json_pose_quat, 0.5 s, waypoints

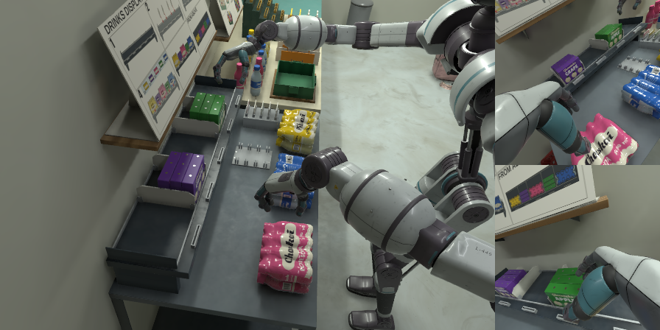R 792 -279 302, -3 75 -66, 100 1 -3, 72, tips 27 14 154, 30 107 155, 6 107 154. L 525 336 266, -14 -7 -99, -95 30 12, 68, tips 25 -17 154, 30 -106 155, 6 -106 155. Base. Camera 562 1095 1089, 8 -74 -67, -99 -15 5
{"right": {"position": [0.792, -0.279, 0.302], "rotation": [0.301, -0.645, -0.644, -0.280], "gripper": 0.072, "thumb": [0.027, 0.014, 0.154], "index": [0.030, 0.107, 0.155], "middle": [0.006, 0.107, 0.154]}, "left": {"position": [0.525, 0.336, 0.266], "rotation": [0.079, 0.590, -0.803, -0.014], "gripper": 0.068, "thumb": [0.025, -0.017, 0.154], "index": [0.030, -0.106, 0.155], "middle": [0.006, -0.106, 0.155]}, "base": [0.000, 0.000, 0.000]}

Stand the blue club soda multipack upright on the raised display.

{"right": {"position": [0.676, -0.234, 0.278], "rotation": [0.298, -0.657, -0.665, -0.196], "gripper": 0.116, "thumb": [0.021, -0.012, 0.153], "index": [0.030, 0.127, 0.155], "middle": [0.006, 0.128, 0.155]}, "left": {"position": [0.478, 0.242, 0.208], "rotation": [0.162, 0.601, -0.783, -0.018], "gripper": 0.115, "thumb": [0.021, 0.011, 0.153], "index": [0.030, -0.126, 0.155], "middle": [0.006, -0.128, 0.155]}}
